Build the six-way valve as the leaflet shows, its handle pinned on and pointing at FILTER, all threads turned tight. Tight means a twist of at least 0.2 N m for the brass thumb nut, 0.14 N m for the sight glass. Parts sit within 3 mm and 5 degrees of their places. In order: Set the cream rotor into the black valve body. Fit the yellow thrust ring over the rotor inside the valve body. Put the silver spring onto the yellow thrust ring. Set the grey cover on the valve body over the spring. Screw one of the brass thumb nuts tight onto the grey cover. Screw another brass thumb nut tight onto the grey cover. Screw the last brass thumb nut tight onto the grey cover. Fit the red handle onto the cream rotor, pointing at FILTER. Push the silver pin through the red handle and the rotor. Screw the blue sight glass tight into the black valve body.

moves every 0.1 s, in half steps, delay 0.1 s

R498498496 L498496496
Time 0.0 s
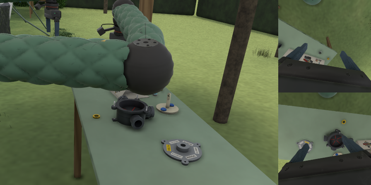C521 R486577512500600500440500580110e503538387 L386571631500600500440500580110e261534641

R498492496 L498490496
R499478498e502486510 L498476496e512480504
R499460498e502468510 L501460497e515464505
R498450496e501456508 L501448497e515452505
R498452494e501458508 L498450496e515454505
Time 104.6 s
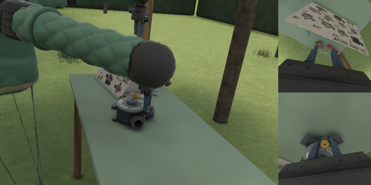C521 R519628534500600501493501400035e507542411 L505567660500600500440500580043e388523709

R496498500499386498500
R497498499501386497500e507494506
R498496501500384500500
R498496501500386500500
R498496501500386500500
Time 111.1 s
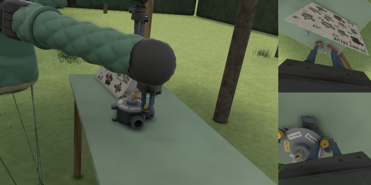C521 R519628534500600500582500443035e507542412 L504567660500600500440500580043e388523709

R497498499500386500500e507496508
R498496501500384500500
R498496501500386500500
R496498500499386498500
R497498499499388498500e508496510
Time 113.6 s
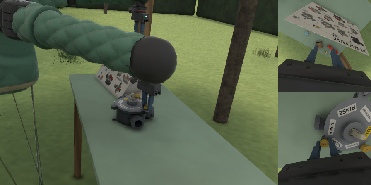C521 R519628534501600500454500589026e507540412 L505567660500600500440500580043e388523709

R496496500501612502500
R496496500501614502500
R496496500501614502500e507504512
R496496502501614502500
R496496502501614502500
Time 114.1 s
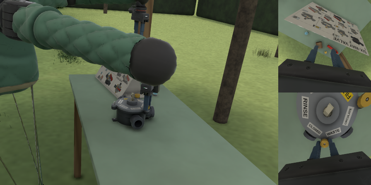C521 R519628534500600500552500585026e507541412 L505567660500600500440500580043e388523709

R496496502500614500500e509500511
R496496502500612500500
R496496502501614502500
R496496502501616502500
R496496502501614502500
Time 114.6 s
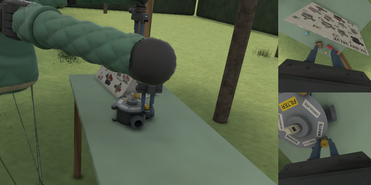C521 R519628534500600501600500500026e507541411 L505567660500600500440500580043e388523709

R496496502501616502500e507500508
R499496503501616502500
R499496503501616502500
R499496503500612500500
R499496503502614499500e506504509
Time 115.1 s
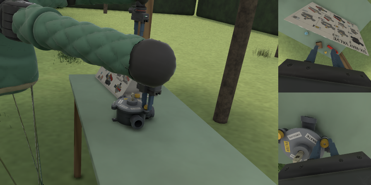C521 R519628534500600500551500414026e507542411 L504567660500600500440500580043e388524709

R498496501502614499500
R498496501500614500500
R498496501500614500500e507502506
R498496501502614499500
R498496501502614499500
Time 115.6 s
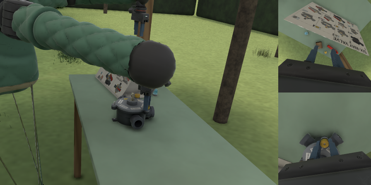C521 R519628534500600500452500412026e507542411 L504567660500600500440500580043e388523709

R498496501500614500500
R498496501500598500510e508502510
R498496501502522499500
R498496501500440500500
R497498499500396500500
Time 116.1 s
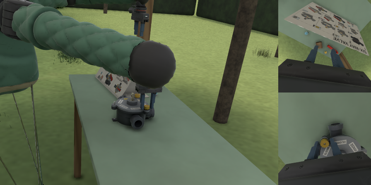C521 R519628534501600501411501454036e507543411 L505567660500600500440500580043e388523709

R497498499500386500500e507496508
R497498499500384500500
R496496502499386498500
R496496502499386498500
R496496500500388500500
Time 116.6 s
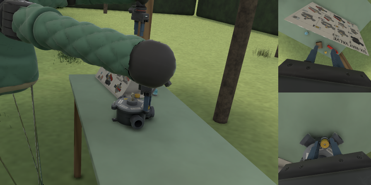C521 R519628534500600501491501400036e507542411 L505567660500600500440500580043e388523709

R497498499500386500500e507496508
R497498499502386499500
R498496501501388497500
R498496501499386498500
R496496502499388498500e510498515
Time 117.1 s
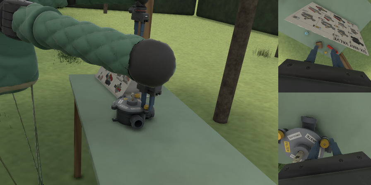C521 R519628534500600501581500441036e507542411 L504567660500600500440500580043e388523709

R496496502500388500500
R498496501500388500500
R497498499500386500500
R497496499499386498500e509498511
R497496499499386498500
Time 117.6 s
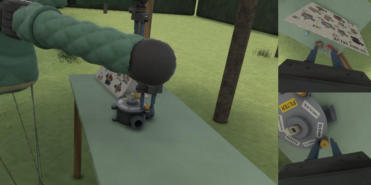C521 R519628534500600501593500538036e507541412 L504567660500600500440500580043e388523709

R498496501500386500500
R496496502500388500500e509498511
R496496502500386500500
R498496501499386498500
R497498499500386500500e508498510
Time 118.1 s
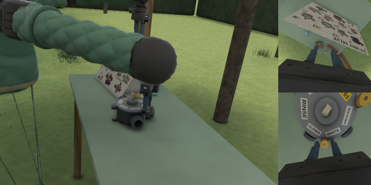C521 R519628534500600500516500599036e507541412 L504567660500600500440500580043e388523709

R497498499500386500500
R497496499499388498500
R496496502499396498500
R496496502500434500500e510498513
R498498501500472500500
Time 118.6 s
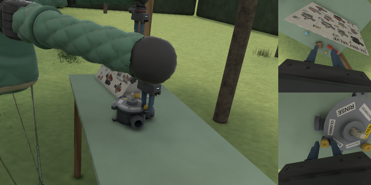C521 R519628534500600500427500569036e507540412 L504567660500600500440500580043e388523709

hold
hold
R496496500500546500481
R496496500500590500500
R497496499500610500500e507500508
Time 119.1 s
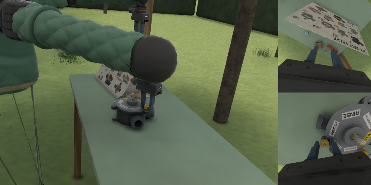C521 R519628534500600500439500579036e507540412 L505567660500600500440500580043e388523709

R498496501500612500500
R498496501500614500500
R498496501502614499500
R498496501502612499500e506502510
R498496501500610500500
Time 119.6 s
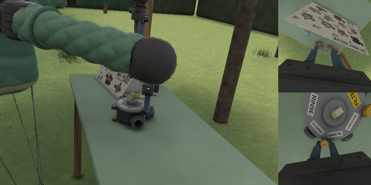C521 R519628534500600500534500594025e507541412 L505567660500600500440500580043e388523709

R498496501500612500500
R498496501500612500500
R498496501500610500500e507502506
R497496499500610500500
R497496499500610500500
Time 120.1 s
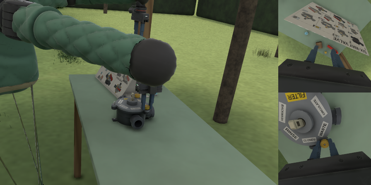C521 R519628534500600500598500522025e507541412 L505567660500600500440500580043e388523709

R497496499500610500500e507500508
R497496499500592500500
R497496499500568500500
R497496499500558500500
R497496499500558500500
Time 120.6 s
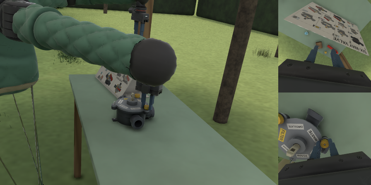C521 R519628534500600500583500444025e507542412 L505567660500600500440500580043e388523709

R497496499500558500500
R497496499502556499500
R496496500502558499500
R496496500500558500500
R496496500500558500500e509496511
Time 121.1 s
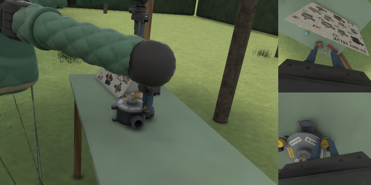C521 R519628534501600500544500410025e507543411 L505567660500600500440500580043e388523709

R496496500500558500500
R496496500500556500500
R496496500501556502500
R496496500501558502500
R496496502500558500500
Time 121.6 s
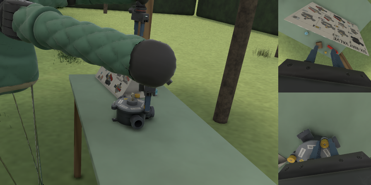C521 R519629534500600500493500400025e507542411 L505567660500600500440500580043e388523709

R496496502500558500500
R498496501500498500500
hold
hold
hold
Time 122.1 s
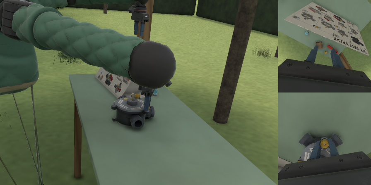C521 R519628534500600500479500402025e507543411 L504567660500600500440500580043e388523709

hold
R496496502500510500500
R496496502500518500500
R496496502500516500500
hold
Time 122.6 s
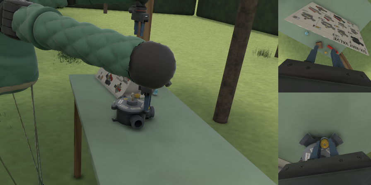C521 R519628534500600500472500404024e507543412 L505567660500600500440500580043e388523709

hold
R496496502500504500515
hold
hold
hold
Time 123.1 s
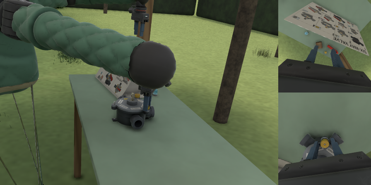C521 R519628534500600500471500404039e507543412 L504567660500600500440500580043e388523709

R497498499
hold
hold
hold
R498484501
R498472501
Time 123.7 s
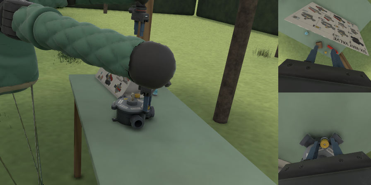C521 R519628534500600500470500405039e507543411 L505567660500600500440500580043e388523709

R498466501
R496468500
R497478499
hold
hold
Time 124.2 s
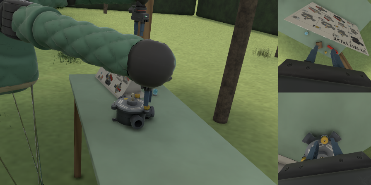C521 R519622534500600500470500405039e506542410 L504567660500600500440500580043e388523709

R496498502
hold
Le510474492
Le506446489
Re508496510 Le506436487
Le507436484
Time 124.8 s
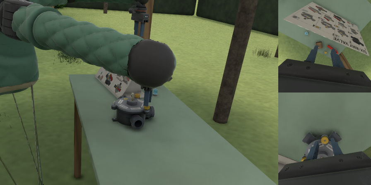C521 R519622534500600500470500405039e506542410 L504567660500600500440500580043e387514708

Le510436481
Le511438478
Le511434474
Le512434471
Le514440471
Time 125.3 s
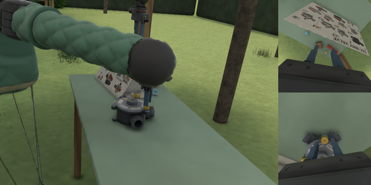C521 R519622534500600500470500405039e506541411 L505567660500600500440500580043e386495704

Le517440467
Le518442465
Le519444462
Le522444459
Le521460466
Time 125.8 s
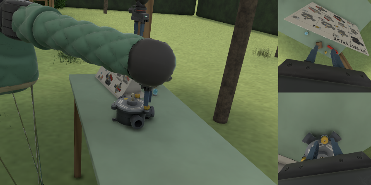C521 R519622534500600500470500405039e506541411 L505567660500600500440500580043e386477695

hold
hold
hold
hold
hold
